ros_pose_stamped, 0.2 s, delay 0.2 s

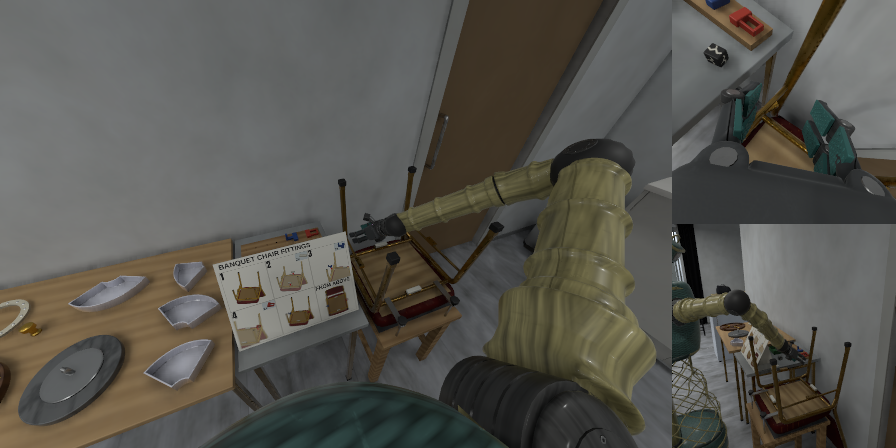R 751 -464 829, 70 21 -68, 30 -95 1, 66. Camera 126 -39 1521, 68 -33 -65, -44 -90 0
pose: {position: {x: 0.7506, y: -0.4636, z: 0.8293}, orientation: {x: -0.905, y: -0.143, z: -0.396, w: 0.055}}
gripper: {position: 0.0659}

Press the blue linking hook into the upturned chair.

pose: {position: {x: 0.7637, y: -0.3832, z: 0.8605}, orientation: {x: -0.886, y: -0.280, z: -0.353, w: 0.110}}
